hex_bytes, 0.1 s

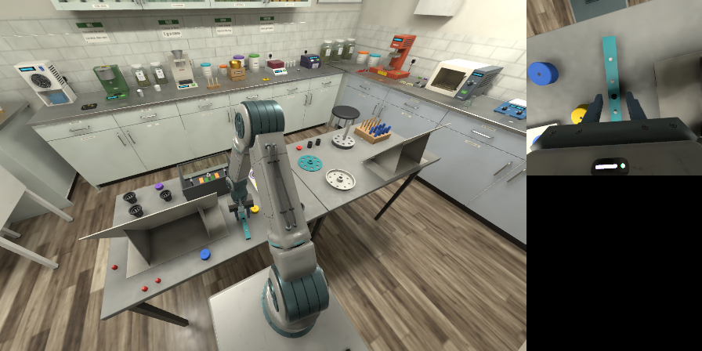R -97 740 458, 4 99 -13, -96 0 -29, 42. Base. Camera 1622, 0 71 71, 100 0 0

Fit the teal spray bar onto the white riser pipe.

7F98018358008008009EC800800800
